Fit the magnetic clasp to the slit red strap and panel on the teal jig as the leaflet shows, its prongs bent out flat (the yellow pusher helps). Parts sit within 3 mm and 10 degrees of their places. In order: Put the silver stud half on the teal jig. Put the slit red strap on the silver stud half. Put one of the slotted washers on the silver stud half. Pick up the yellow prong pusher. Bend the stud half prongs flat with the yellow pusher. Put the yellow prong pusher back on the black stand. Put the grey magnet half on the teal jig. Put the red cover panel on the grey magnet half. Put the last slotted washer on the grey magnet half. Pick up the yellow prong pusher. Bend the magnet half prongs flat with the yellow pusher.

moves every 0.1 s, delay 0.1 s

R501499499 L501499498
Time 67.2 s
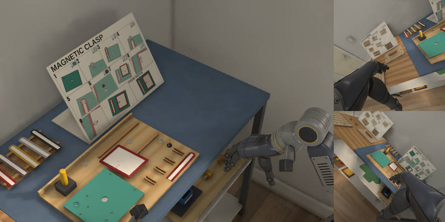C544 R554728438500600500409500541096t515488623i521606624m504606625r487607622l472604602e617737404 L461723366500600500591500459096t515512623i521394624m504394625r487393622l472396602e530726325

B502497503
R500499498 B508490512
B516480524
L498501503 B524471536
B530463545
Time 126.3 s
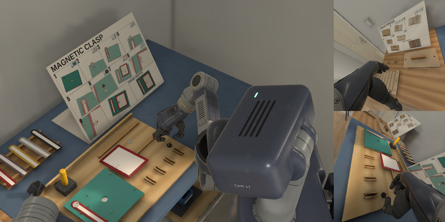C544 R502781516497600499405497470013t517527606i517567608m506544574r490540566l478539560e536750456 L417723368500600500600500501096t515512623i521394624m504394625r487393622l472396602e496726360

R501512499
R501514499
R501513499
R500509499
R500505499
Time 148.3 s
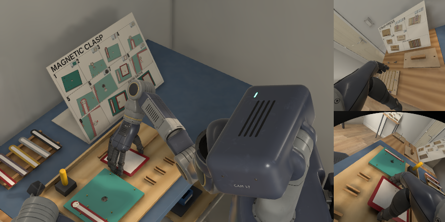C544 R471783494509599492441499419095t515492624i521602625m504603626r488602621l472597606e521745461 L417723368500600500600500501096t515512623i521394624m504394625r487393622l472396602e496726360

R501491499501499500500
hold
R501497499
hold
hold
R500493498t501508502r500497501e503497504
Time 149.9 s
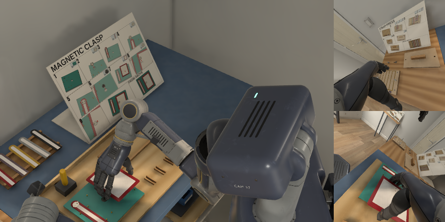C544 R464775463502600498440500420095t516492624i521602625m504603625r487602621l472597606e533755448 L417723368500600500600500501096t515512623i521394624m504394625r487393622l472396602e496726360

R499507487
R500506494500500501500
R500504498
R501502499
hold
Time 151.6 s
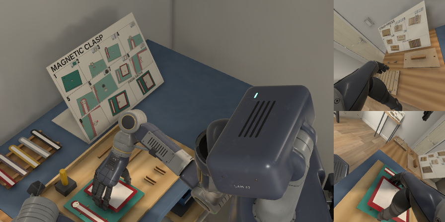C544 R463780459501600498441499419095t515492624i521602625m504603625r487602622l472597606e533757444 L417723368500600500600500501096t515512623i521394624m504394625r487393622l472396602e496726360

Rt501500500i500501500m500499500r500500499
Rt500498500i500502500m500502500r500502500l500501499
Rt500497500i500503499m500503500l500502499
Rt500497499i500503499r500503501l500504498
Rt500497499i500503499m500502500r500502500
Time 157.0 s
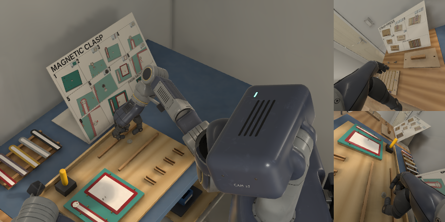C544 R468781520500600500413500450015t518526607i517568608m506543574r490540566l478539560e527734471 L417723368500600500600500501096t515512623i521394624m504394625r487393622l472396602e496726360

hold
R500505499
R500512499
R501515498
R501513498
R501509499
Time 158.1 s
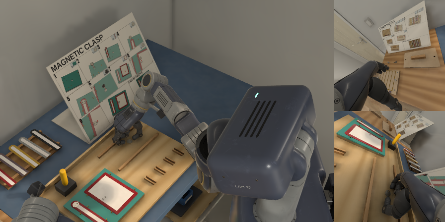C544 R468788520500600500413500450015t517526606i518567607m506543574r490540566l478539560e526735471 L417723368500600500600500501096t515512623i521394624m504394625r487393622l472396602e496726360

R502502499i500496501
hold
Rt500503500i500496500
Ri500496500
Rt500502500i500496500
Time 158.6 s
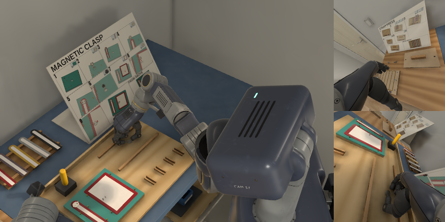C544 R467788520500600500413500450010t517530606i518565607m506543574r490540566l478539560e526735471 L416723368500600500600500501096t515512623i521394624m504394625r487393622l472396602e496726360

Rt500502500i500496501
Rt500502501i500496501
Rt500503500
Rt500503500i500495500
hold
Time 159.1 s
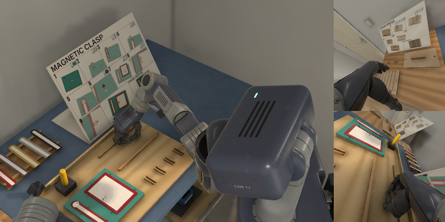C544 R467788520499600500413500450005t517533607i518562608m506543574r490540566l478539560e526735471 L417723368500600500600500501096t515512623i521394624m504394625r487393622l472396602e496726360

Rt500498500i500499500
Rt500501499i500497499m500500499r500500499l501500499
Rt501502498i501496498m500500497r500500497l501500497
hold
Rm500500497r500500497
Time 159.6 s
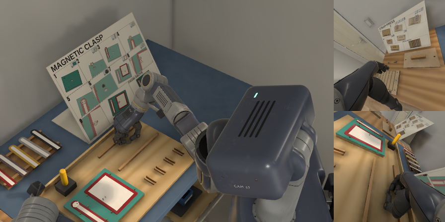C544 R467788520500600500413500450004t517533606i518562607m507543573r490540565l479539559e526735471 L417723368500600500600500501096t515512623i521394624m504394625r487393622l472396602e496726360

Rm500500497r500500497l500500498
Rt500502499m500500497l501500498
Rm500500497r500500497l501501498
R503501499m500500497l500501498
R503494498
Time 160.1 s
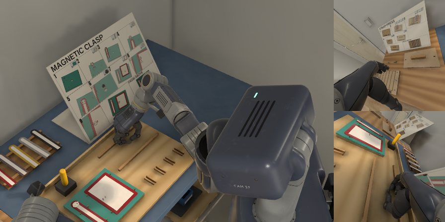C544 R468788520499600500413500450004t518533606i518562607m507543568r490540561l479540555e526735471 L417723368500600500600500501096t515512623i521394624m504394625r487393622l472396602e496726360

R502486495m500501498r500501498l500501498
R497480482500498500500e509508495
R493481466500495500500i500497499m500501499e510515489
R489487451500492500500r499501500e507521481
R487494442500491500500e504523477
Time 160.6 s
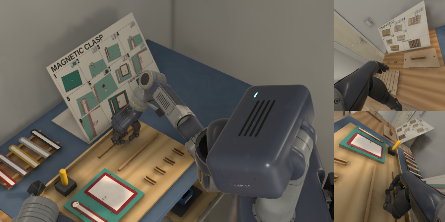C544 R466782513500600500415500447005t518533606i518561607m507544565r490541558l479541553e530739468 L417723368500600500600500501096t515512623i521394624m504394625r487393622l472396602e496726360

R485497438499490500500t500503499i501496499
R485497438499489500500t500504499r500501500
R486497440499489500500
R487498442499490500500r500501499
R489498449499492500500m500500499
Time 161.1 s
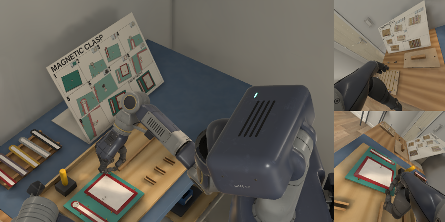C544 R458779480500600500427500432005t518533606i518561608m507545565r490542558l479541553e530751454 L417723368500600500600500501096t515512623i521394624m504394625r487393622l472396602e496726360

R491499458500494500500
R493500468500495501500t500503498i500497498m500499500
R496502478t500502499m500499502r500500501l500499501e500503495
R498503487499499500500r500499502
R500503494m500500502l500499502
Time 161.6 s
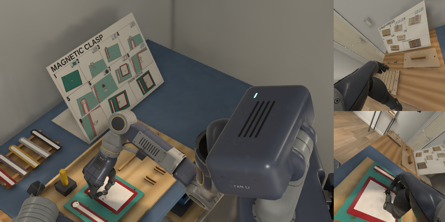C544 R454780459500600500435500424005t517533606i518561608m507544565r490542558l478541553e530756447 L417723368500600500600500501096t515512623i521394624m504394625r487393622l472396602e496726360

R500502498t500503499i500498499m500500502r500500502
hold
hold
hold
R501500499
R501501499
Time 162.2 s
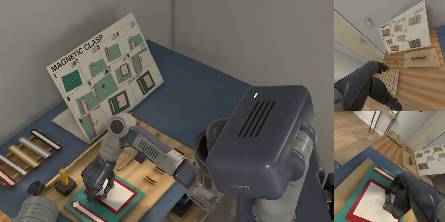C544 R453781458500600500435500424005t517533607i518561608m507544568r490542560l478540555e530756446 L417723368500600500600500501096t515512623i521394624m504394625r487393622l472396602e496726360

R501502499
R501502499
R501501499
R501501499
hold
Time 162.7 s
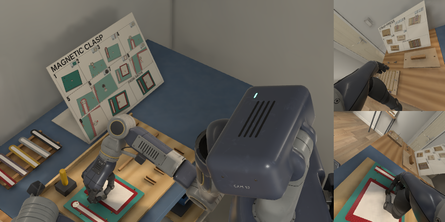C544 R453782458500600500435500424005t517533607i518561608m507544568r490542560l478540555e530756445 L417723368500600500600500501096t515512623i521394624m504394625r487393622l472396602e496726360

hold
hold
R501501499
R501503499
hold
R501501499t500502499
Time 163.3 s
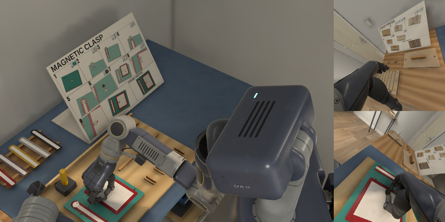C544 R453783458500600500435500424005t517533607i518561608m507544568r490542560l478540555e530756445 L417723368500600500600500501096t515512623i521394624m504394625r487393622l472396602e496726360

Rt500501500i500499500
Rt500499500i500501500
Rt500497501i500502500
Rt500496500i500504500
Ri499504500m500500503r500500502l500500502
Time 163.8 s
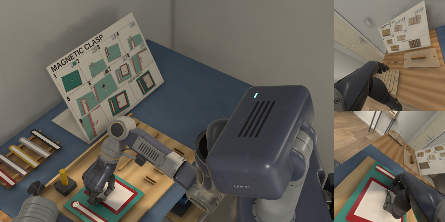C544 R453784458500600500435500424006t517532607i518562608m507544568r490542560l478540555e530757445 L417723368500600500600500501096t515512623i521394624m504394625r487393622l472396602e496726360

Rm500500504r500498503l501499503
Rm500500505r500498503
Rt500499500r500499503l501499503
Rm500500502
Rr500500502
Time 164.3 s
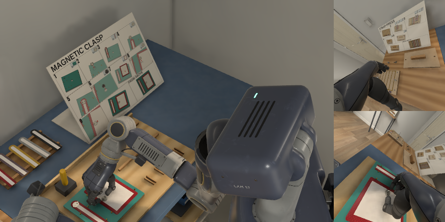C544 R453784458500600500435500424011t517529607i517566608m507543573r490540564l479539558e530757445 L417723368500600500600500501096t515512623i521394624m504394625r487393622l472396602e496726360

hold
Rm500500501r500500501
R500498499
R500491500
R497483501
R487476505499499501500
R475471510498499502500
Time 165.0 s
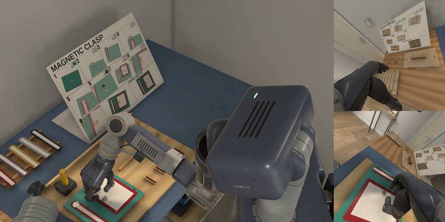C544 R452779459500600499435499424011t517528607i517566608m507543574r490540566l479539559e529756447 L417723368500600500600500501096t515512623i521394624m504394625r487393622l472396602e496726360

R464469515497499502500
R458470517497499503500
R460473515497499503500
R466477512498499503500
R475483509
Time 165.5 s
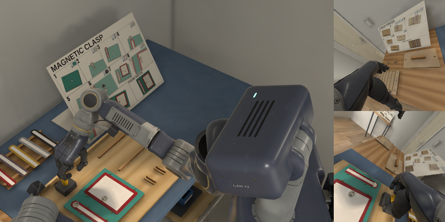C544 R431763467496600493437492423011t517528607i517566608m507543574r490540566l479539559e513742461 L416723368500600500600500501096t515512623i521394624m504394625r487393622l472396602e496726360

R483488507499500501500
R490492505499500501500
R495496502
R498499500
hold
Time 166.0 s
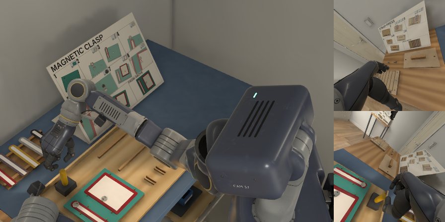C544 R423759470495600492437490423011t517528607i517566608m507543574r490540566l479539559e505734465 L417723368500600500600500501096t515512623i521394624m504394625r487393622l472396602e496726360

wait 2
Rt500499501i500501502
Rt501493509i499509511m499501510
Rt502482517i499522517m498514535
Rt501468516i502534514m499537548
Rt500469508i505527506m499558539
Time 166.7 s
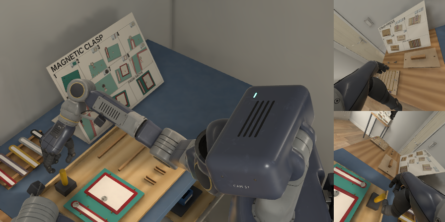C544 R423759470494600492437490423033t519517620i516582623m505548597r490540566l479539559e504734465 L417723368500600500600500501096t515512623i521394624m504394625r487393622l472396602e496726360

Rt497477500m500544518
Rt496489498i505506499m502527502
Rm502512499
hold
hold
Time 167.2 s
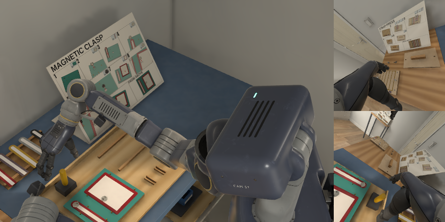C544 R423759470494600492437490423096t515488623i523604625m506604626r490540566l479539559e504734465 L417723368500600500600500501096t515512623i521394624m504394625r487393622l472396602e496726360

R501506499t500503501i501497501m500497500
R501515499t500511502i500489501m500489500e503503499
R502524499t500511501i500489500m500488500
R502528499t500512500i500491499m500489500
R501526499t500510500i500492499m500488500
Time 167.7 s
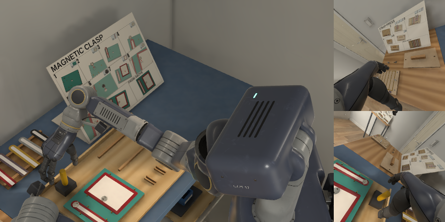C544 R423767470495600492437490423081t515498625i523593626m507595625r490540566l479539559e506736464 L417723368500600500600500501096t515512623i521394624m504394625r487393622l472396602e496726360

R501519499t500511500i500489500m500488500
R501511499t500513500i500488500m500488500
R501506498t500511500i500488500m500488500
Rt500510500i500489500m500489500
R501500499t500509500i500495500m500495500
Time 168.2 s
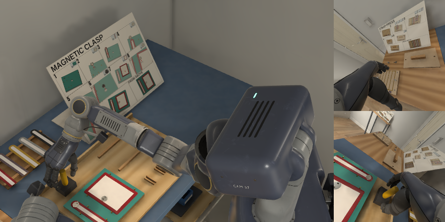C544 R423776470495600492437490423047t515515625i523577625m506577626r490540566l479539559e506739462 L417723368500600500600500501096t515512623i521394624m504394625r487393622l472396602e496726360

Rt500503500i500495500m500494500
Rt500503500i500495500m500494500
Rt500504500
Rt500505500i500495500m500494500
Rt500505500i500495500m500494500
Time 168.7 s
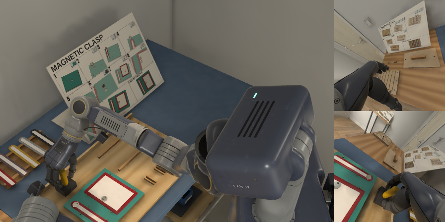C544 R423776470494600492437490423031t515522625i523568625m506567626r490540566l479539559e506739461 L417723368500600500600500501096t515512623i521394624m504394625r487393622l472396602e496726360

Rt500505500i500495500m500494500
Rt500505500i500495500m500494500
Rt500506500i500495500m500494500
Rt500505500i500495500m500494500
Rt500506500i500495500m500494500
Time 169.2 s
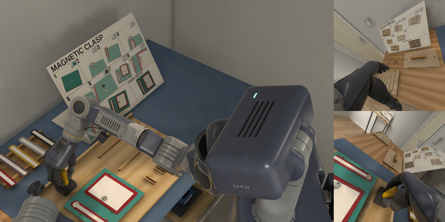C544 R423776470494600492437490423015t515530625i523561626m506559626r490540566l479539559e506739461 L417723368500600500600500501096t515512623i521394624m504394625r487393622l472396602e496726360

Rt500501499m500499499
Rt500510497i499496498m499496497r500500499
Rt501518494i499493497m499492495r500500497l500501498
Rt502521493i499492497m499491496l501500497
Rt502516495i499493497m500493497r500500497
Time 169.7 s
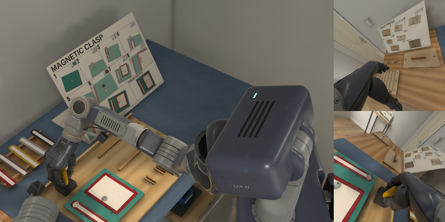C544 R423776470495600492437491423011t515532624i524559625m506556625r490540564l479539558e506739461 L417723368500600500600500501096t515512623i521394624m504394625r487393622l472396602e496726360

Rr500500497l501500497
Ri498492497r500500497
Rr500500497l500500498
Rr500500497l500500498
R501497499
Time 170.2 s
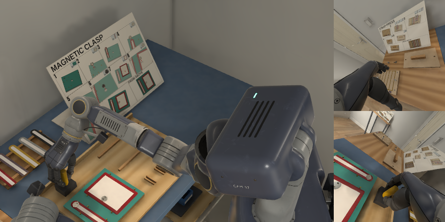C544 R423776470494600492437490423011t516532624i524559625m506556625r490540560l479539554e506739461 L417723368500600500600500501096t515512623i521394624m504394625r487393622l472396602e496726360

R501490499
R503482498r500501498l500501498
R512479494502500499500
R524480489504500497500
R539487482505500495500t501516495i498491497r499501499l500501499e526515496
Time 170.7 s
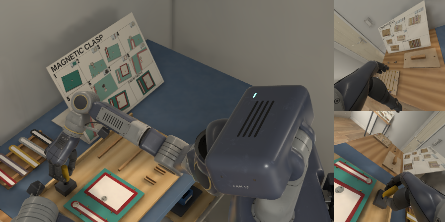C544 R426769468496600494437493423011t516532624i524559625m506556625r491541557l479540552e508739462 L416723368500600500600500501096t515512623i521394624m504394625r487393622l472396602e496726360

R549495478506500494500t501518494i498490497m499492497r499502499e533520490
R548499478506500494500t501520493i498489496m499491496l500501500
R541500481505500495500t501521493l500501500
R530503486504500496500r500501500
R520505490502500497500i497489496
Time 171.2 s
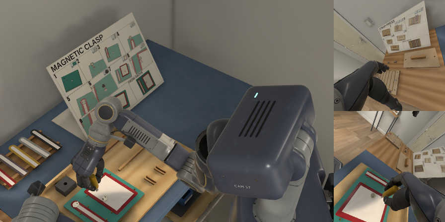C544 R450767459504600505437507423009t515533624i524559625m505555625r490542556l478542551e523749456 L417723368500600500600500501096t515512623i521394624m504394625r487393622l472396602e496726360

R511506494
R504505498
hold
hold
hold
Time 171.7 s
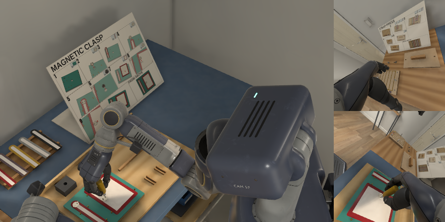C544 R454769457506600506437509423009t515533624i524560625m505555625r490543556l478542551e526752452 L417723368500600500600500501096t515512623i521394624m504394625r487393622l472396602e496726360

R501500499
R501502500
R502503500
R501503499i498487495
R501503499
R501504499
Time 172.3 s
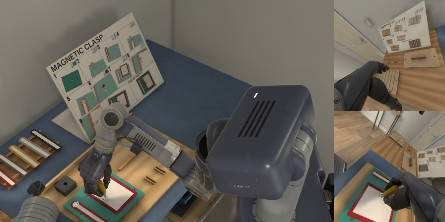C544 R454770457506600506437509423009t515533624i524559625m505555625r490543556l478542551e527752452 L417723368500600500600500501096t515512623i521394624m504394625r487393622l472396602e496726360

R502504500
R502504502
R503504503499500500500
R504504503497500501500
R504503503494500504500
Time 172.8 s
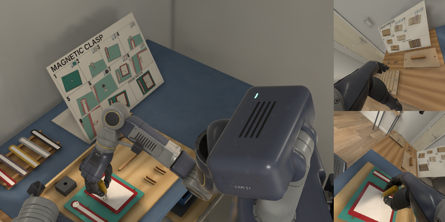C544 R454771458506600505437508423009t515533624i524559625m505555625r490543556l478542551e527752452 L417723368500600500600500501096t515512623i521394624m504394625r487393622l472396602e496726360

R505502504491500507500
R505503504490500507500
R504502503492500506500
R502499502494500504500
R501496500495500503500
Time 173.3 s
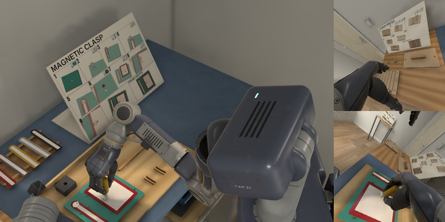C544 R456772460495599490437489423009t515533624i524559625m505555625r490543556l478542551e529754449 L417723368500600500600500501096t515512623i521394624m504394625r487393622l472396602e496726360

R501493499495499503500
R500491498494500505500
R499494496494500505500
R499498495494500504500i497487495m501493497
R499500496
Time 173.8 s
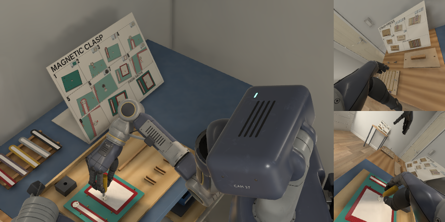C544 R455769459488597479439476425009t515533624i524559625m505555625r490543556l478542551e530754449 L417723368500600500600500501096t515512623i521394624m504394625r487393622l472396602e496726360

hold
hold
R501500499
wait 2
R501500499501500502500
R501500499502500503500
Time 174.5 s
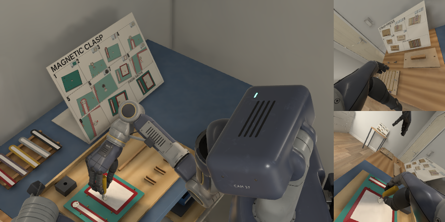C544 R454770458487596477439474425010t515533624i524559625m507556626r490543556l478542551e530755448 L417723368500600500600500501096t515512623i521394624m504394625r487393622l472396602e496726360

R501502499
R501503499
R501503499
R501504498
R501505497
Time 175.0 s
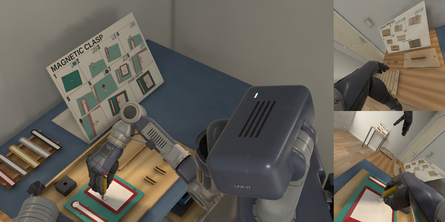C544 R454770458484596479439474425010t515533624i524559625m507556626r490543556l478542551e530756447 L417723368500600500600500501096t515512623i521394624m504394625r487393622l472396602e496726360

R500504497
R499504496501500499500
R498502495503500499500
R498501494506500496500t503520493i497486495e500498504
R497502493509500494500
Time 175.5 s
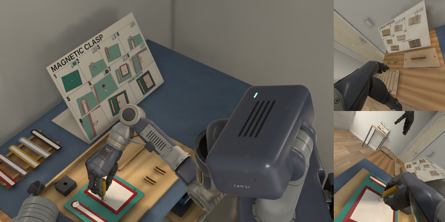C544 R454772457485597481439476425010t515533624i524559625m507556625r490543556l478542551e530756446 L416723368500600500600500501096t515512623i521394624m504394625r487393622l472396602e496726360

R498503494510500494500
R498502495508500494500
R499499497506500495500
R500496498504500497500
R501492499500500500500
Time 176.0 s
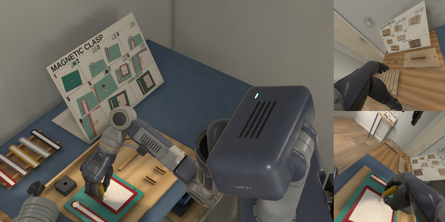C544 R453772455495600496438494422010t515533624i525559625m507556625r490543556l478542551e529755448 L417723368500600500600500501096t515512623i521394624m504394625r487393622l472396602e496726360

R503489501497500503500
R503491502497500503500
R502494501
hold
hold
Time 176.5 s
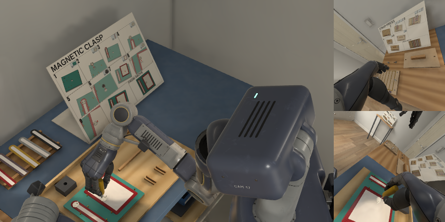C544 R453768456493600493438491422010t515533624i525559626m507556626r490543556l478542551e529754449 L417723368500600500600500501096t515512623i521394624m504394625r487393622l472396602e496726360

hold
hold
R498499501500504500500
R495499502500508500500
R491498503500513500500
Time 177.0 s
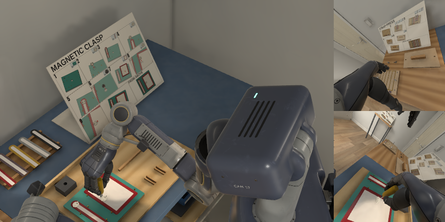C544 R452768457493600493435491425010t515533624i525559626m507556626r490543556l478542551e529754449 L417723368500600500600500501096t515512623i521394624m504394625r487393622l472396602e496726360

R488498505500519500500t504520493i496485494
R485498506500525500500
R484498507500529500500
R484497507500530500500
R484498507500531500500t501521492i497485494m499495497
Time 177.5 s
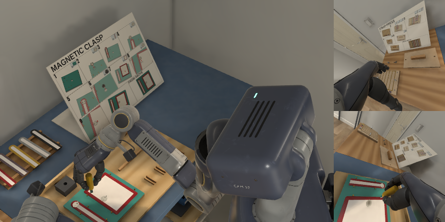C544 R444767460492600496409491460010t518532624i523559626m507555625r490543556l478542551e528757445 L417723368500600500600500501096t515512623i521394624m504394625r487393622l472396602e496726360

R484499507500531500500e499504490
R484499507500531500500e498503492
R484499507501531500500t500520493e494503493
R483499506501531501500e491502495
R483499506500530501500
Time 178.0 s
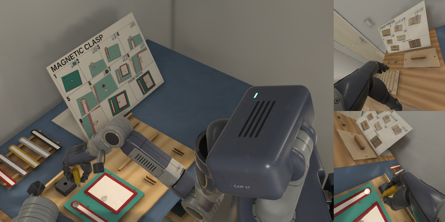C544 R434767465492600501402492518010t517533624i523560626m506555625r490543556l478542551e527759439 L417723368500600500600500501096t515512623i521394624m504394625r487393622l472396602e496726360

R484500506500528500500
R486500506500524500500
R487500505500519500500
R490500504501514500500t498514496i499488496m500497499
R493501503501510500500
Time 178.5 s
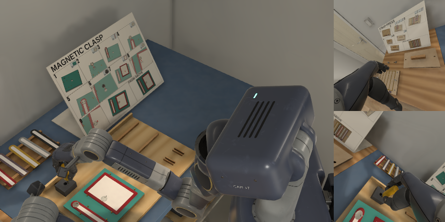C544 R426768469493600504419492559010t517533624i523560626m506555625r490543556l478542551e519758440 L417723368500600500600500501096t515512623i521394624m504394625r487393622l472396602e496726360

R495502502
R497501501500501501500
R500500500
R501500499
hold
